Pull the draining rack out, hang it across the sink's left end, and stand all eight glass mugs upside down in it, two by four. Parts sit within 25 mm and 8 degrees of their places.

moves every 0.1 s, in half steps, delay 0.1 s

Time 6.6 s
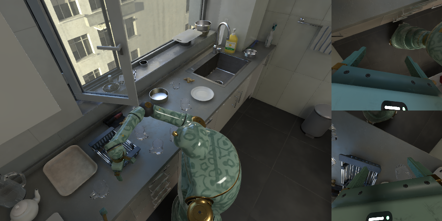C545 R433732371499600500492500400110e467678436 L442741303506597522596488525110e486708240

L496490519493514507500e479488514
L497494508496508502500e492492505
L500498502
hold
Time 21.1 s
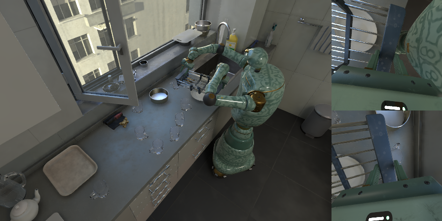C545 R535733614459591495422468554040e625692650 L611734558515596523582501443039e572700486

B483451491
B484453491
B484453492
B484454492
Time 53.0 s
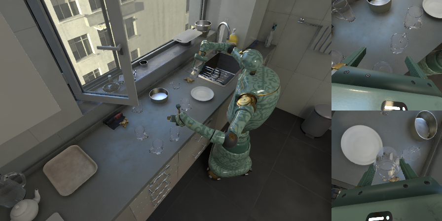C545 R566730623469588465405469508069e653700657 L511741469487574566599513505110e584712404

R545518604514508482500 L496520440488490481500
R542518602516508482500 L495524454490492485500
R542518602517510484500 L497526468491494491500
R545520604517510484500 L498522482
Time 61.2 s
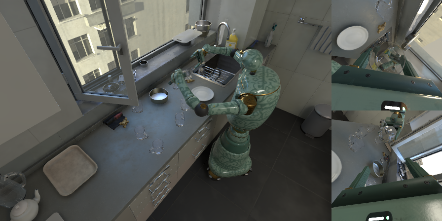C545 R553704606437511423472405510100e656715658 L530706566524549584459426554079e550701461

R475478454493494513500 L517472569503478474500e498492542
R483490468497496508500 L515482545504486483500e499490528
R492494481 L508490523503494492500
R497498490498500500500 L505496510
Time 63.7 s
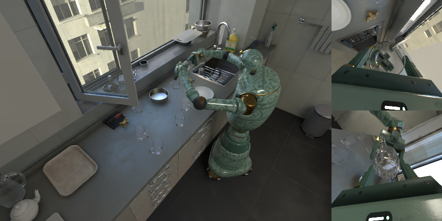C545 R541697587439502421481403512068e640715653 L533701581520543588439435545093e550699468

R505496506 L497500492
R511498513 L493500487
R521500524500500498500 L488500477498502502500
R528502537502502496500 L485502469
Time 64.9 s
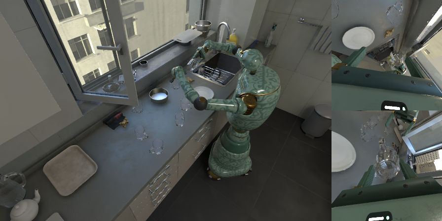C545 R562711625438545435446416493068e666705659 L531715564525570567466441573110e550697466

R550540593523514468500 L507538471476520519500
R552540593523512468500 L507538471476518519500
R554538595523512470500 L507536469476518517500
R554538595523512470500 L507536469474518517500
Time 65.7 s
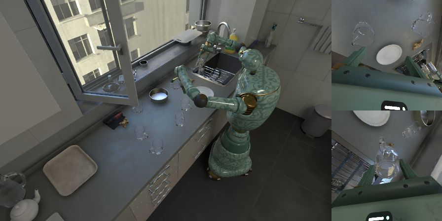C545 R586730667463588469411457484068e672700659 L533732551517594530504469595110e551693468

R556534595525512467500 L503534470476520519500
R556534593523512468500 L505534469476520519500
R554536593523512468500 L503536472476518517500
R551534589523512470500 L501536474477516514500
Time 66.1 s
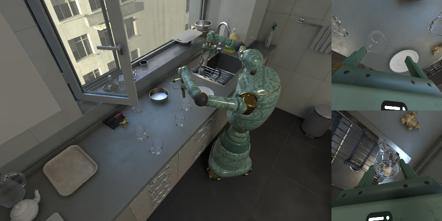C545 R598738688485598488402483487068e668698659 L533740545507599510522489597110e551692470

R544536574519510474500 L502536480483512512500
R534538555516506480500 L502534484489508509500
R521534532511504489500 L503526490494504505500
R509526513506502495500 L502518496
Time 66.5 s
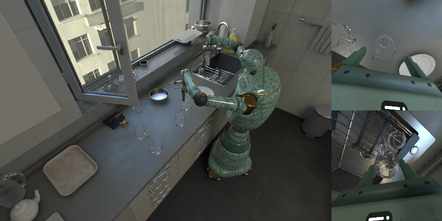C545 R605747701499600500400499492068e665699659 L534748541500600501529500596110e551693470

R504514504
hold
R500498498
hold
hold
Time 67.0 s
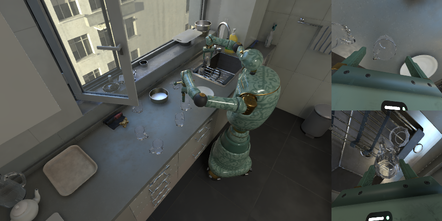C545 R605749701500600500400500492068e665700659 L534749541500600500529499596110e551694470

hold
hold
hold
R502494498
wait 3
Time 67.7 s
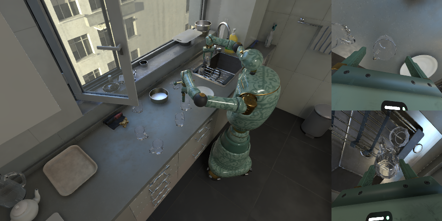C545 R606749701500600501400500492068e665699659 L534749541500600501529499596110e551694470

R502498498 L500506498
R502500498500502500500 L500512496
R504510498 L499522494
R504520498500502500500 L499530494500498500500
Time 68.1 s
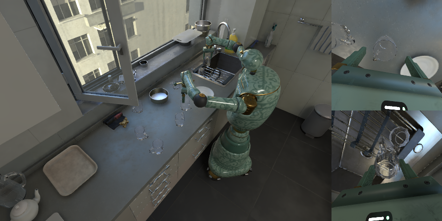C545 R606751701500600500400500493068e665700659 L533753541500600501529499596110e550696470

R504532498 L500536496
R502542498 L502540496
R502548498 L502540498
R502548498 L500540498500500500488
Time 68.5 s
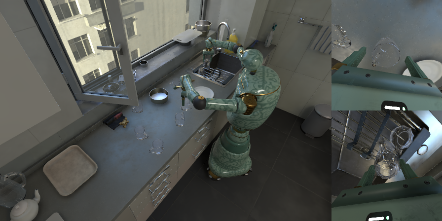C545 R606760701500600501400500494068e666704659 L533761540500600500528500596110e550701469

R500544500 L500536498
R500542502 L502532498
R500536504 L502524500
R499528506 L502516500
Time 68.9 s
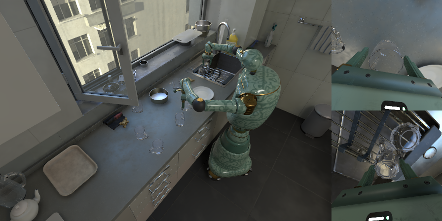C545 R606770701500600500400500494068e665707659 L533768540500600500528500596098e550705469

R499522508 L500510500
R499518506 L500506498500500502460
R498514504 L502502498500500500460
R498508502 L502500498500500500460
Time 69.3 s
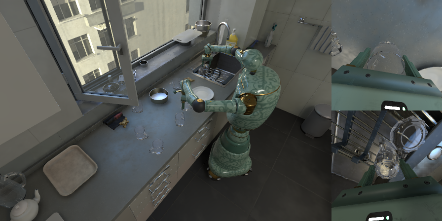C545 R605775703500600500400500494068e662709659 L533770540500600500528500596077e550706469

R500504500 L502500498500500500490
L502500498500500500490
R502498500 L502500498500500500490
hold
hold
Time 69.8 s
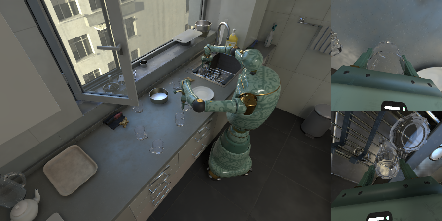C545 R605776703500600500400500494068e662710659 L533770540500600500528500596077e550706469

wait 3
R500496498500500502510
R500496498500500502508
hold
hold
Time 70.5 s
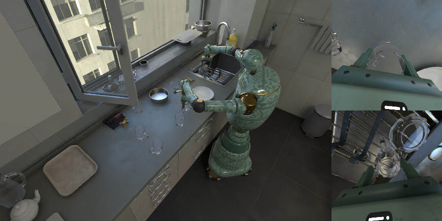C545 R605776703499600501400499494076e662709659 L533770540500600500528500596077e550706469

R502494500 L500496500
R502488500 L502486500
R502474498 L502464500
R502458498 L502442500
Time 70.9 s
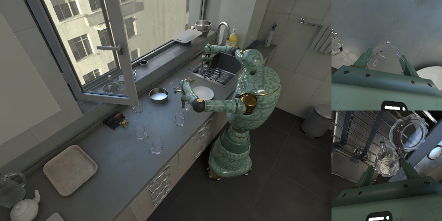C545 R605773703499600501400499494076e663708659 L533767540500600500528500596077e550704469

R501446492496500502524 L502428502500498498500
R500436482492498505500 L507422505504498496500
R500434464489494511500 L520428516509498489500
R500436442486492518500 L533438529516496480500
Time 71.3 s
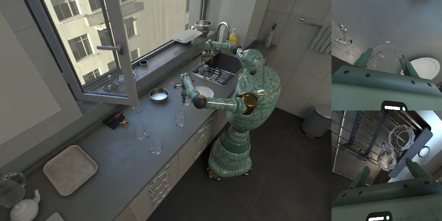C545 R605760699494600496401494492100e668704659 L535751542504600504527496596077e550696469

R503438425480490524500 L546450542525492471500
R502440417477488526500 L558460552532490463500
R501440413475486529500 L562464556534490458500
R499442412475486529500 L562464558536490458500
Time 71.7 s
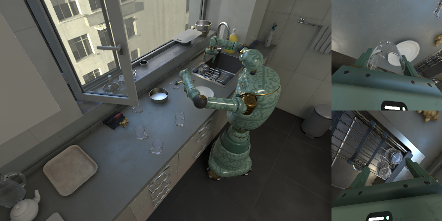C545 R605746682476595479405473485100e682704659 L547742553529592526515469594077e550698469

R501440411475486529500 L564462558536488456500
R501438411475486529500 L564462558536488456500
R501438411475486529500 L562462558536488456500
R501438413475486529500 L560460556536488456500
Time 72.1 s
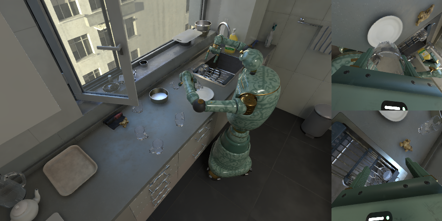C545 R605733662460582460415450482100e692705657 L561733566552568552492443582077e550707468

R503438413473486529500 L560460556536490458500e504572504
R503438411473486529500 L560460556536490458500e509590513
R503438413475486529500 L560458554536488456500e516592517
R503436413475486529500 L558456552536488456500
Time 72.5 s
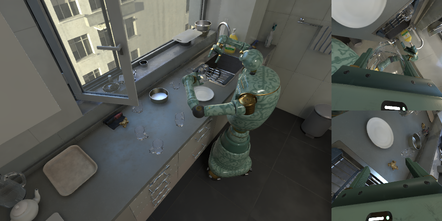C545 R606720643449564442430430485100e699707654 L574724578564532570465431563077e551725471

R505434413475486529500e525512491 L558456552538490456500
R505434415475488529500e519516492 L558458552538490456500
R502440419475488527500e514514495 L554460553534490458500e522554522
R496452424478488522500 L549460549530490463500e551572549
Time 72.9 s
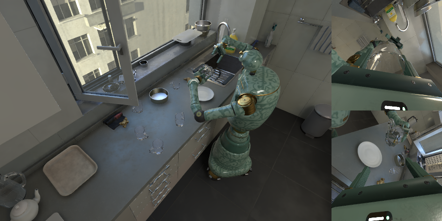C545 R606705623445538426449414494100e704710653 L587714591560487579436434538077e557740477

R493468434484492518500 L544468542525492471500e562582556
R489484451491496511500 L534476535518494480500e545554544
R489496467494498505500 L523486524509496489500
R490500481 L509492511
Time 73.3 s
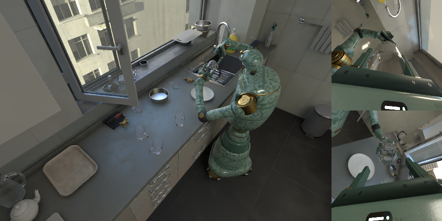C545 R604702614445530422455411497100e703709653 L593709598554471579426439528077e566752487

L506496501502500498500
hold
L502498500
R500500500
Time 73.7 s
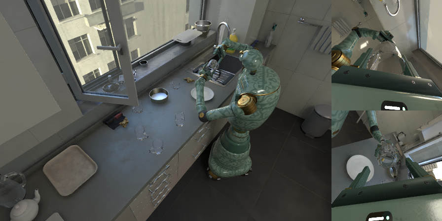C545 R604702613445530422455411498100e703709653 L593709598554470579426439528077e567752488

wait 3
R502500498
hold
hold
R500500500
hold
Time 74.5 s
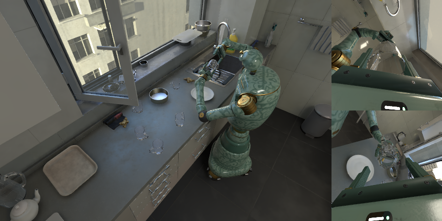C545 R604702613445530422455411498100e703709653 L593709598554470579426439528077e567752488

B500500499
B500500491
B499500476
B499500459
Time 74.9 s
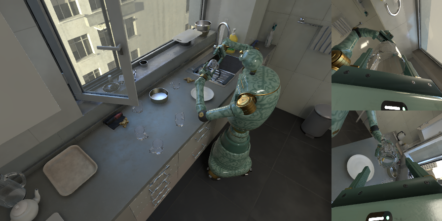C545 R607702614443530424455411499100e707709651 L596709600557470577427439531077e566752491

B499499446
B499499438
B498499436
B498500438
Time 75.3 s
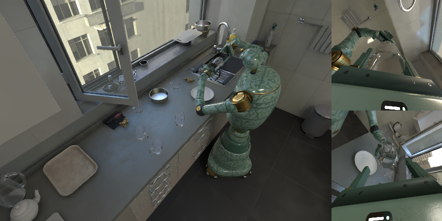C545 R626703624430530436456411507100e731709641 L612709612570470565434439544077e563752509

R502498496 B499500445
B499500456
B499499472
B500499489
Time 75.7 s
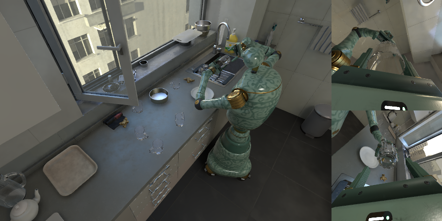C545 R641702627421530446457411513100e748709631 L626709617578470555440439552077e563752523

hold
hold
hold
hold
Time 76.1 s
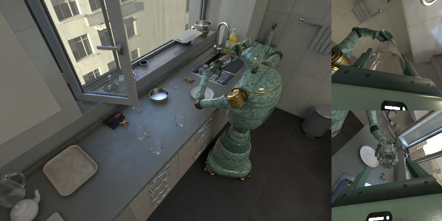C545 R641702627421530446457411513100e748709631 L626709618578470555440439552077e563752523

hold
hold
hold
R493500495500500500487
R487502489
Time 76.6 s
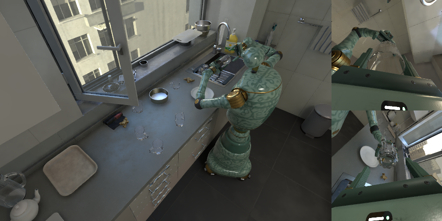C545 R641702627421530446457411513090e748709631 L626709618578470555440439552077e563752523

R476504482502498502500
R470506477
R469508475
R472508479
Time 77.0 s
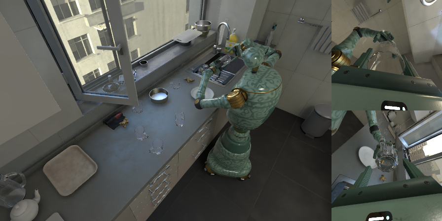C545 R635704623422530445458410512087e745708634 L626709618578470555440439552077e563752523

R480506484
R489504489500500500460
R495502494502500500460
R498500498502500500460
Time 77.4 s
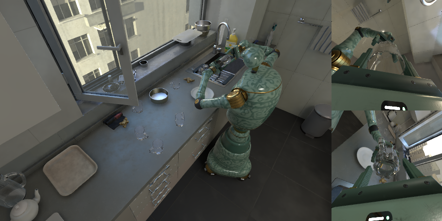C545 R631705620422530446457410512069e743707635 L626709618578470555440439552077e563753523

R500498498500500502490
R500498498500500502490 L502500500498500500515
R500498498500500500490
L502500500
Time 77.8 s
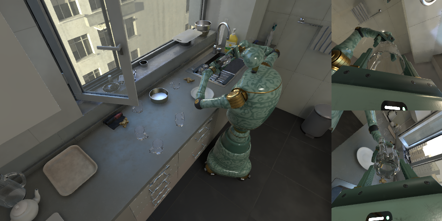C545 R631705620422530445458410512069e743707635 L626709618578470555440439552090e563752523

R500498500 L502500498500500500500
L500500498500500500518
R506496503 L493502495
R513492507 L487504491
